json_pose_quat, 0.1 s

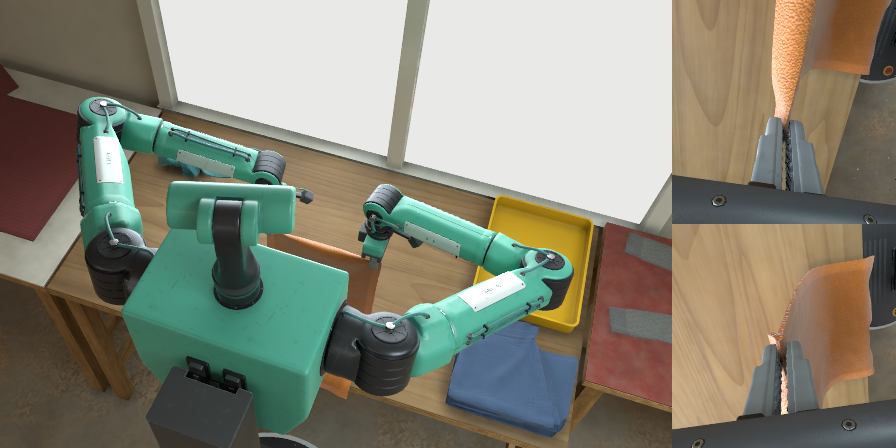R 469 -137 321, -5 0 -100, -100 0 5, 6. L 469 134 323, -4 0 -100, -100 1 4, 4. Base. Camera -481 -323 1780, 56 17 -81, 33 -94 3
{"right": {"position": [0.469, -0.137, 0.321], "rotation": [0.017, 0.707, -0.707, -0.017], "gripper": 0.006}, "left": {"position": [0.469, 0.134, 0.323], "rotation": [0.013, 0.703, -0.711, -0.014], "gripper": 0.004}, "base": [0.000, 0.000, 0.000]}

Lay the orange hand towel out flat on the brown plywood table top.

{"right": {"position": [0.493, -0.137, 0.298], "rotation": [0.012, 0.707, -0.707, -0.010], "gripper": 0.007}, "left": {"position": [0.492, 0.134, 0.300], "rotation": [0.009, 0.703, -0.711, -0.008], "gripper": 0.000}}
